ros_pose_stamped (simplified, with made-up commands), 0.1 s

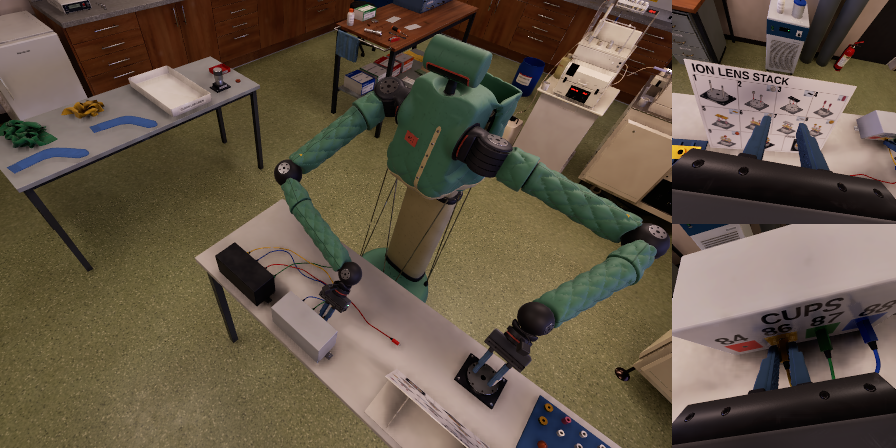R 786 173 50, 66 7 -74, 11 -99 1, 14. L 663 686 335, 74 -1 -67, -1 -100 0, 36. Base. Camera 1250 609 1326, -49 -44 -75, -73 67 8
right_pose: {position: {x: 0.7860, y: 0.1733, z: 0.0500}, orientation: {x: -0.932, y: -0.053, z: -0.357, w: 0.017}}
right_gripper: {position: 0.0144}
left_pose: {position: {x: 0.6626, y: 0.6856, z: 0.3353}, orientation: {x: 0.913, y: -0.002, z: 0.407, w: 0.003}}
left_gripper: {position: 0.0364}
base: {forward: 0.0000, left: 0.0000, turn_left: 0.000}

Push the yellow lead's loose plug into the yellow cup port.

right_pose: {position: {x: 0.8005, y: 0.1744, z: 0.0506}, orientation: {x: -0.930, y: -0.052, z: -0.364, w: 0.018}}
right_gripper: {position: 0.0000}
left_pose: {position: {x: 0.6632, y: 0.6856, z: 0.3350}, orientation: {x: 0.914, y: -0.002, z: 0.407, w: 0.003}}
base: {forward: -0.0001, left: 0.0000, turn_left: 0.000}
